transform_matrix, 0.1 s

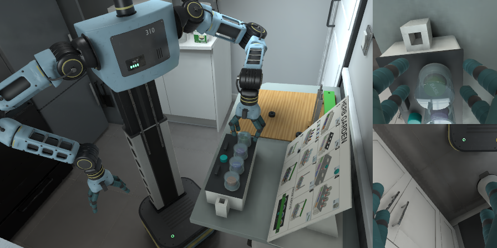R 212 -320 -6, 0 0 -100, 0 100 0, 112, tips 19 -66 131, 19 66 131, -19 66 131, -19 -66 131. L 401 204 111, 3 -11 -99, 90 43 -2, 60, tips 19 39 131, 19 -37 131, -19 -39 131, -19 40 131. Base. Camera 906 -324 761, -68 38 -62, 57 81 -14
right matrix: -1.000 -0.001 -0.002 0.212 -0.001 1.000 0.002 -0.320 0.002 0.002 -1.000 -0.006; gripper: 0.112; thumb: 0.019 -0.066 0.131; index: 0.019 0.066 0.131; middle: -0.019 0.066 0.131; ring: -0.019 -0.066 0.131
left matrix: -0.434 0.900 0.028 0.401 0.894 0.434 -0.109 0.204 -0.110 -0.022 -0.994 0.111; gripper: 0.060; thumb: 0.019 0.039 0.131; index: 0.019 -0.037 0.131; middle: -0.019 -0.039 0.131; ring: -0.019 0.040 0.131
base: 0.000 0.000 0.000

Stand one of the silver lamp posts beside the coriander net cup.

right matrix: -1.000 -0.001 -0.003 0.212 -0.001 1.000 0.001 -0.320 0.003 0.001 -1.000 -0.006
left gripper: 0.064; thumb: 0.019 0.040 0.131; index: 0.019 -0.040 0.131; middle: -0.019 -0.040 0.131
